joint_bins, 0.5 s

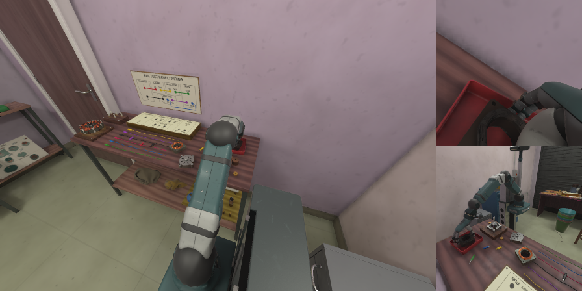R joints 89 43 79 20 13, 99 -698 33, 13 -2 -99, -15 -99 0, 83, tips 16 -4 124, 21 94 125, 4 95 126. Torso joints 487. Base. Head -72 39. Camera -34 91 650, 24 -74 -63, -95 -31 0

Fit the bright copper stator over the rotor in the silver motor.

128 128 128 128 128 255 128 123 128 128 135 128 128 135 128 128 128 128 128 128 128
